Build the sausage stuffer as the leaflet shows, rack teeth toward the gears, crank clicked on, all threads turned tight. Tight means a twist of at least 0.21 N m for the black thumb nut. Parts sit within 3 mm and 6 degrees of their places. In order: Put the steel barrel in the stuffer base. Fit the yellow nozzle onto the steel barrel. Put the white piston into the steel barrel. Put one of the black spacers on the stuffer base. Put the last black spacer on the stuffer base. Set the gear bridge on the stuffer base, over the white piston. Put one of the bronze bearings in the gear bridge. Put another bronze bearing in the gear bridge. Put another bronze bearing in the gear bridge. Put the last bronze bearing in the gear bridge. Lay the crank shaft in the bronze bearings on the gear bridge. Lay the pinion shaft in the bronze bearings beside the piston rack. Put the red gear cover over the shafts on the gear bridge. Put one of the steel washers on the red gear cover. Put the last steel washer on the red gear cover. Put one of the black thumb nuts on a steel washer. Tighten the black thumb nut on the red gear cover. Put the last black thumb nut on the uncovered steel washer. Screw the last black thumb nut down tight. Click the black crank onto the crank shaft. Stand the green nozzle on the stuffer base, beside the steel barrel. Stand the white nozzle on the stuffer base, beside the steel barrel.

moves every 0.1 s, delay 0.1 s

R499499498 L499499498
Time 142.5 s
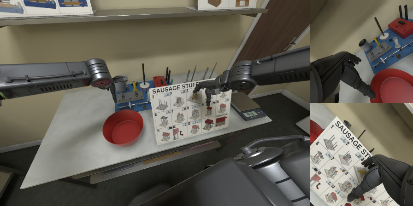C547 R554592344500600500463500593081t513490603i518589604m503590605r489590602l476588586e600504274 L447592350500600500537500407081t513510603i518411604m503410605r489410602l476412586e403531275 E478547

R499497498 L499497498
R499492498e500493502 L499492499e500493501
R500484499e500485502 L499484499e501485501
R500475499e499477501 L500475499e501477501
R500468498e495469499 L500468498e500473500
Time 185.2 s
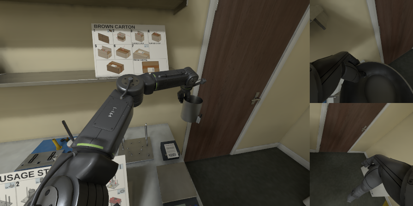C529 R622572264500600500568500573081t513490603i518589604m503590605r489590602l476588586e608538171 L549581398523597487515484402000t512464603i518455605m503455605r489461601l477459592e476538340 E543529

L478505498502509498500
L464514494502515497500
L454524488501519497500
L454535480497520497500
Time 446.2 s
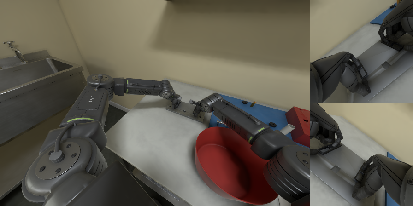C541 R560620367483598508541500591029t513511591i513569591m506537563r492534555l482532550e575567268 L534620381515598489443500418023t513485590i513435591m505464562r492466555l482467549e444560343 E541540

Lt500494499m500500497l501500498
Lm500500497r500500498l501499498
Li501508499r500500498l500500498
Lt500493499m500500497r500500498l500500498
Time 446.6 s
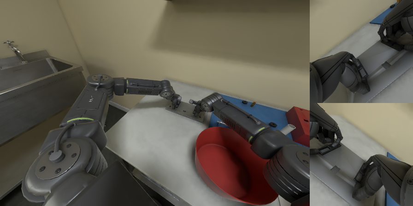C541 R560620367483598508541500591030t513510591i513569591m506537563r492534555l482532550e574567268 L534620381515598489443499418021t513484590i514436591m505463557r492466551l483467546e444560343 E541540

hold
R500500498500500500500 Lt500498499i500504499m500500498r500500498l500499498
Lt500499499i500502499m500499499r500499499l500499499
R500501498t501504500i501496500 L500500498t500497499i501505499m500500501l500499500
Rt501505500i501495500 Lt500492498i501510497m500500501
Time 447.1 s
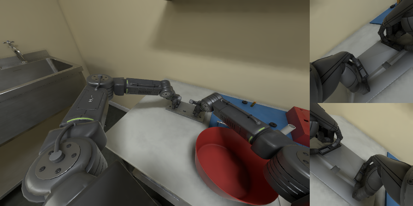C541 R560620367483598508541500591030t513510591i513569591m506537563r492534555l482532550e574567268 L534620381515598489443499418022t513484590i513436591m505463554r492466549l482466544e444560343 E541540

Ri500495500 Lt501487497i502514495
Rt500504500i500495500 Lt501484495i503517493m500499499r500499499l500500499
Rt499499500i500495500 Lt502481494i504520492m500499498
Ri500497500 Lt502478493i504522490r500499498l500499499
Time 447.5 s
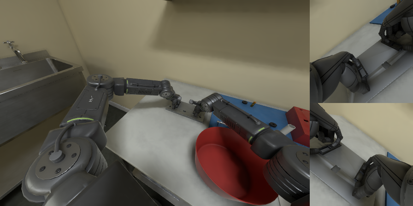C541 R560620367483598508541500591024t514513591i514562592m506537563r492534555l482532550e574567268 L534620381515598489443499418021t514483590i514436591m505462554r492465548l482466544e444560343 E541540

Rt500508498i501492497m500500499r500500499 Lt502476491i504524488l500499499
Rt501520495i503483492m500500497r500500498l500500498 Lt503473489i505526486m500500499
Rt503529490i505476486r500500497l501500498
Rm500500497 Li503527485
Rt503529488i505474485m500500497r500500498l501501498 L500500499501500500500
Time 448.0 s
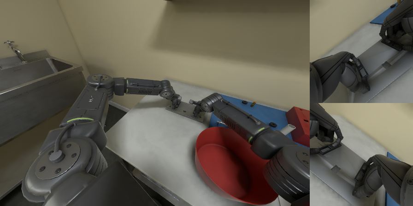C541 R560620367482598508541500591022t514514591i514561591m506537560r492534553l482532548e574567268 L534620381515598489444499417021t513483591i514436591m505462553r492464547l482465543e444560343 E541540

Ri505474484r500500498
Rm500500497r500500498l500500498
hold
Rm500500497r500500498l500500498
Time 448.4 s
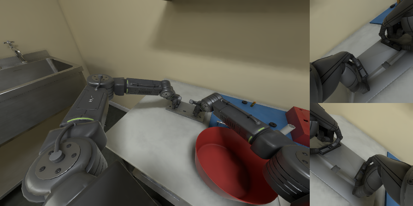C541 R560620367482598507541501591021t514515591i515562592m506537556r492534551l483533546e574567268 L534620381515598489444499417021t513483591i513436591m505462553r492464547l482465543e444560343 E541540

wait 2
R500495499m500501498r499501498l500501499 L500494499
R500488499 L500487499
R500480499 L500480499t503474488i505526486
R499475498 L500475498t503474488i505525487
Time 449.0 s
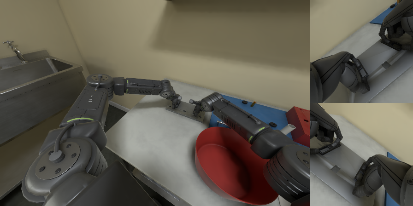C541 R560619366482598507541501591022t514515592i515562592m506538553r492534548l482534544e574566268 L534619380515598489444499417021t514483591i513437591m505462553r492464547l482465543e444560342 E541540

R499478497t503528486r500501499l500501499 L500478497t503473487i505526486
R499486497
R500493498 Lt503473486
hold
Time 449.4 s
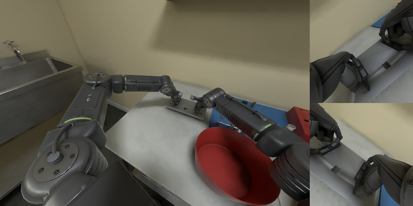C541 R560613366483598508541500591021t513516592i515562592m506538552r491535547l482535543e576563267 L534613380515598489444500417021t514483592i514437591m505462553r492464547l482465543e442558342 E541540

hold
hold
hold
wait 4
R499487498 L500487498
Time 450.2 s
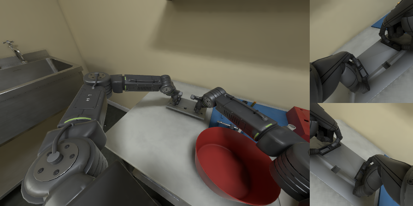C541 R560613366482598508541500591021t513516592i515562592m506538552r492535547l482535543e576563267 L534613380515598489444500417021t514483592i514437591m505462553r492464547l482465543e442558342 E541540

R499476498 L500476498
R499461498 L500461498
R499452498 L500451498
R499446498e497472502 L500445498e501481499
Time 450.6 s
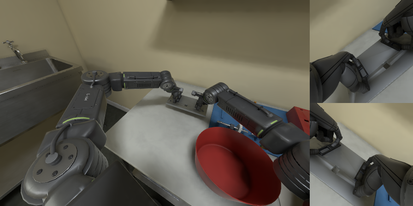C541 R560605366483598508541500591021t513516592i515562592m506538552r492535547l482535543e576560267 L534605380515598489444500417021t514483592i514437592m505462553r492464547l482465543e442556342 E541540

R499443497 L500443498e501480499
R499442497 L500442498e503479499
R499443497 L500442498
R499449498t504528485i505473484r500501500 L500448498
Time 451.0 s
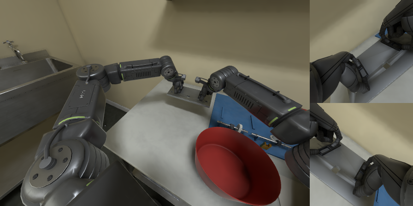C541 R560588366482598508541500591021t513516592i515562592m506538552r492535547l482535543e576551267 L534588380515598489444500417021t514483592i514437592m505462553r492464547l482465543e442550341 E541540

R500457498 L500457497
R500471498 L500471497
L500483498
hold
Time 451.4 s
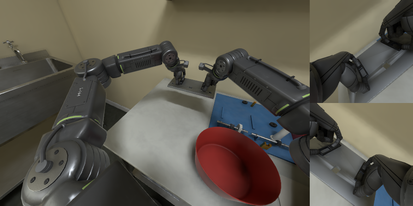C541 R560576367482598508540500591021t513516592i514562592m506538552r492536547l482535543e574544268 L534576380515598489444500417021t514483592i514437592m505462553r492464547l482465543e443546341 E541540

hold
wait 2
R499496497 L500496497
R500492497e496493502 L500492497e502493500
R500485497e496487502 L500484498e502486500
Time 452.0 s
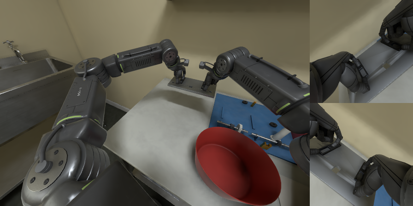C541 R560575367482598508540500591021t513516592i514562592m506538552r492536547l482535543e573544267 L534575380515598489444500417021t514483592i514437592m505462553r492464547l482465543e443545341 E541540

R500476497e495480502 L500476498e502480500
R500472497e495478502 L500473498e503478501
R499471497e495476503 L500471497e503477501
R500472498e495476503 L500472498e502476501
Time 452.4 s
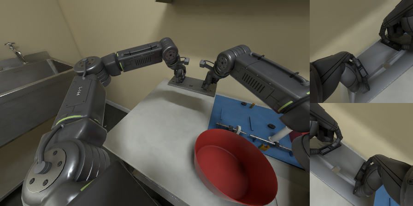C541 R560573366482598508540500591021t513516592i514562592m506538552r492536547l482535543e573543267 L534573380515598489444500417021t514483592i514437592m505462553r492464547l482465543e443544341 E541540

R500472498e496475502 L500472498e502474501
R500472498e496474502 L500471498e502473501
R499471497e496473502 L500470497e502473501
R499472497e496474502 L500471497e502474501
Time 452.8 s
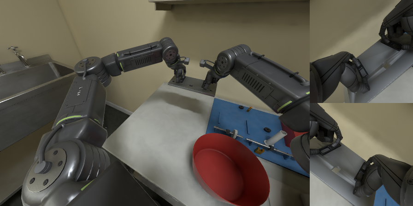C541 R560573367482598508540500591021t513516592i514562592m506538552r492536547l482535543e573543267 L534573380515598489444500417021t514483592i514436592m505462553r492464547l482465543e443544341 E541540

R499471497e496475502 L500471497e502474501
R500471497e496474502 L500471498e502473501
R500472497e496474502 L500471498e502474501
R500474497e496476502 L500473498e502475501
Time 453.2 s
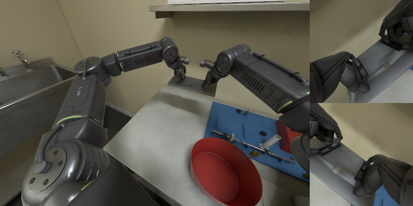C541 R560573366482598508540500591021t513516592i514562592m506538552r492536547l482535543e573543267 L534573380515598489444500417021t514483592i514437592m505462553r492464547l482465543e443544341 E541540

R500475497e496477502 L500475497e502477501
R500475497e496478502 L500475497e502477501
R500475498e496478502 L500475497e502477501
R499476497e497477502 L500475498e501475501
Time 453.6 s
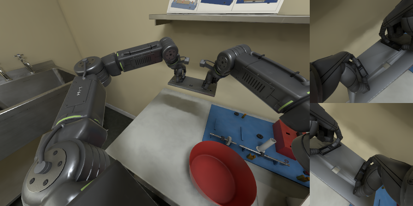C541 R560573366482598508540500591021t513516592i514562592m506538552r492536547l482535543e573542267 L534573380515598489444500417021t514483592i514436592m505462553r492464547l482465543e443544341 E541540

R499479497e498479502 L500479498e501477501
Re498486502 L500485498e501484501
R500492497t506528485i506473485 L500492497
hold
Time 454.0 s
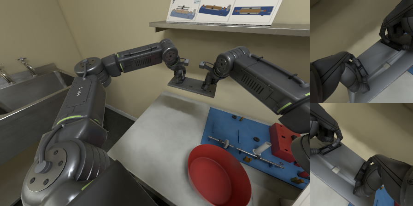C541 R560575366482598508540500591021t513516592i514562592m506538552r492536547l482535543e573544267 L534575380515598489444500417021t514483592i514437592m505462553r492464547l482465543e443545341 E541540

hold
hold
hold
B500499500
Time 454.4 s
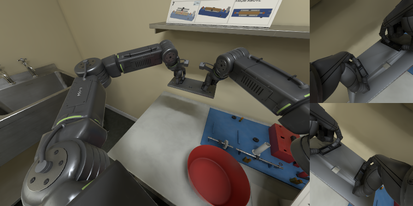C541 R560575366482598508540500592021t514516592i513562592m506538552r492536547l482535543e574544267 L534575380515598489444500417021t514483592i514436592m505462553r492464547l482465543e443545341 E541540

B501492501
B502480502
B503468503
B504457504
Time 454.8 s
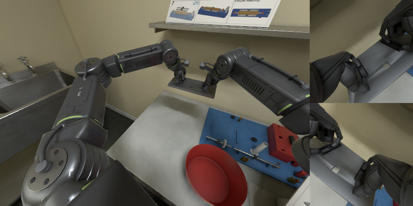C541 R561575366483598507540500592021t514516592i513562592m506538552r492536547l482535543e575544266 L535576380516598489444500417021t514483592i514436592m505462553r492464547l482465543e444545341 E541540

B505448505
B506441506
B506437506
B506436507
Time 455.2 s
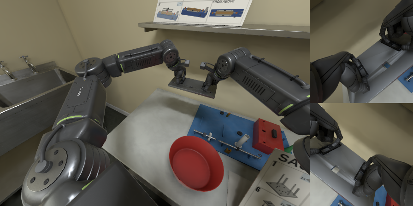C541 R561575366482598508540500592021t514516592i513562592m506538552r492536547l482535543e572544269 L534575380515598490444500417021t514483592i514436592m505462553r492464547l482465543e441545343 E541540

B506436507
B506439506
B505444505
B505452504
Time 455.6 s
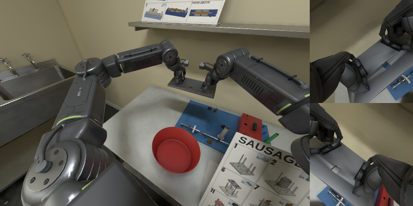C541 R560575366482598508540500592021t514516592i513562592m506538552r492536547l482535543e571544269 L534575380515598489444500417021t514483592i514436592m505462553r492464547l482465543e440545343 E541540

B504462504
B502474503
B501486502
B501493501
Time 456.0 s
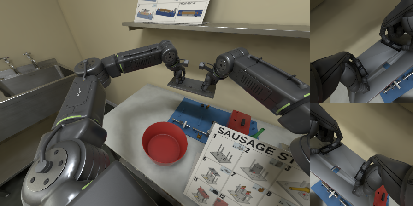C541 R560575367482598508540500592021t514516592i513562592m506538552r492536547l482535543e571544268 L533575380515598490444500417021t514483592i514436592m505462553r492464547l482465543e441545342 E540540

B501489501
B502477503
Lt502474485 B503464505
B505454506
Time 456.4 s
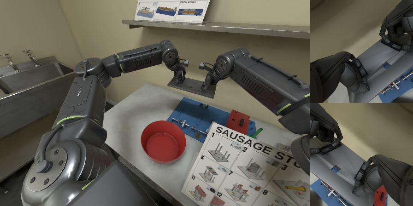C541 R561575366483598507540500592021t515516592i513562592m506538552r492536547l482535543e575544266 L535576380516598489444500417021t514483592i514436592m505462553r492464547l482465543e444545340 E541540

B505445506
Rt503528485 B506439507
B506436508
B507436509
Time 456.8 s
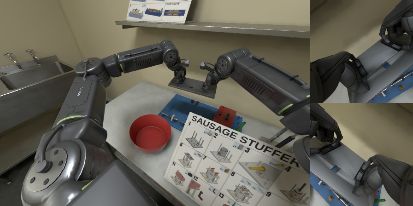C541 R561575366482598508540500592021t514516592i513562592m506538552r492536547l482535543e571544269 L534575380515598490444500417021t514482591i514436592m505462553r492464547l482465543e440545343 E541540

B506438509
B506442508
B505448506
B504457505
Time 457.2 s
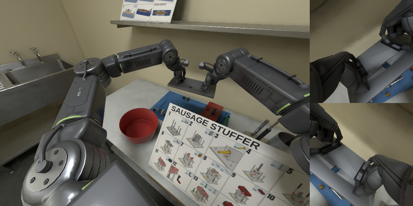C541 R560575367482598508540500591021t514516592i513562592m506538552r492536547l482535543e571544269 L534575380515598490444500417021t514482591i514436592m505462553r492464547l482465543e440545343 E540540

L498498499 B503468504
B502480503
B501491501
B500492501
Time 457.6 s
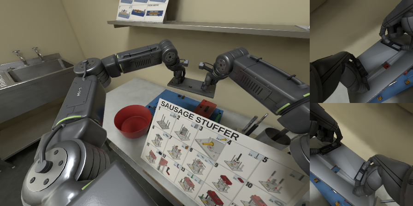C541 R560575367482598508540500591021t514516592i513562592m506538552r492536547l482535543e572544268 L533575380515598490444500417021t514482591i514436592m505462553r492464547l482465543e441545342 E540540

B501483502
B503470504
B505459506
B506449507
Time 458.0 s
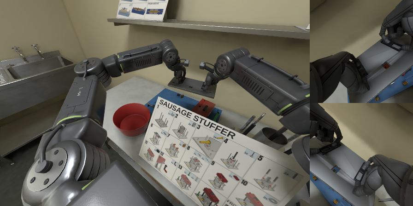C541 R561575366483598507541500591021t514516592i513562592m506538552r492536547l482535543e575544266 L535575379516598489444500417020t514482591i514436592m505462553r492464547l482465543e444545341 E541540

B506441508
B506437508
B507435509
B507435509
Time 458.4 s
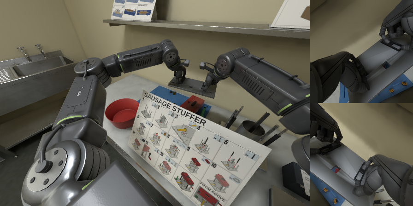C541 R560575366482598508540500591021t514516592i513562592m506538552r492536547l482535543e571544269 L534575380515598489444500417020t514482591i514436592m505462553r492464547l482465543e440545343 E540540

B507438509
B506443507
B505450506
B504460505
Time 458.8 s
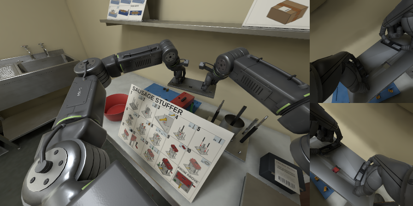C541 R560575367482598508541500591021t514516592i513562592m506538552r492536547l482535543e570544269 L533575380515598489444500417020t514482591i514436592m505462553r492464547l482465543e440545343 E540540

B503471504
R496498500 B502483503
hold
hold
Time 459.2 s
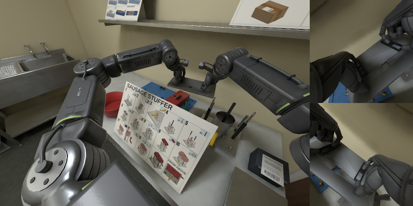C541 R560575367482598508541500591021t514516592i513562592m506538552r492536547l482535543e572544268 L533575381515598490444500417020t514482591i514436592m505462553r492464547l482465543e441545342 E540540

hold
hold
hold
hold
